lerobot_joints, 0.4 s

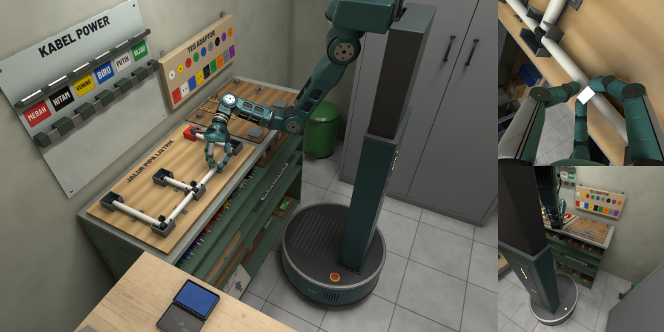R joints -24 20 94 68 -85 118, 417 342 907, -10 52 -85, 14 -84 -53, 21, tips 0 -10 152, 20 12 151, -20 11 152. Torso joints 664. Base. Camera -241 1107 1823, 40 -61 -68, -86 -50 -6
{"j1.pos": -23.7, "j2.pos": 20.3, "j3.pos": 93.7, "j4.pos": 68.1, "j5.pos": -85.4, "j6.pos": 117.8, "grip.pos": 14, "thumb_x.pos": 0.0, "thumb_y.pos": -10.0, "thumb_z.pos": 152.4, "index_x.pos": 20.2, "index_y.pos": 11.6, "index_z.pos": 151.4, "middle_x.pos": -19.6, "middle_y.pos": 11.3, "middle_z.pos": 151.8, "t1.pos": 663.9, "forward.pos": 0.0, "left.pos": 0.0, "turn_left.pos": 0.0}

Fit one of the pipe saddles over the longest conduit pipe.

{"j1.pos": -23.7, "j2.pos": 20.2, "j3.pos": 93.2, "j4.pos": 68.1, "j5.pos": -85.2, "j6.pos": 117.3, "grip.pos": 4, "thumb_x.pos": 0.0, "thumb_y.pos": -10.0, "thumb_z.pos": 152.4, "index_x.pos": 16.2, "index_y.pos": 9.7, "index_z.pos": 149.4, "middle_x.pos": -14.6, "middle_y.pos": 8.3, "middle_z.pos": 149.8, "t1.pos": 663.9, "forward.pos": 0.0, "left.pos": 0.0, "turn_left.pos": 0.0}
